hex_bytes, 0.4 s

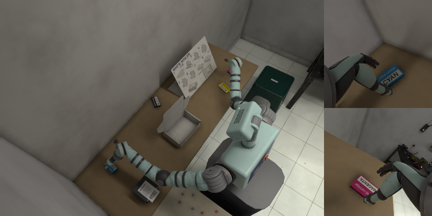R 490 1463 1227, -13 98 17, 79 0 61, 70, tips 12 -2 104, 18 81 105, 3 81 105. L -416 1461 484, -18 97 18, 73 0 68, 70, tips 12 2 105, 18 -80 106, 3 -81 106. Base. Camera 1542, -5 86 52, 100 6 0

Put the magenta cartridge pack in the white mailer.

7A883FA997E27FE89644480183A8028007D28008007D080080171AA8781981278334F80C7DA80080183580080D81E800800800800
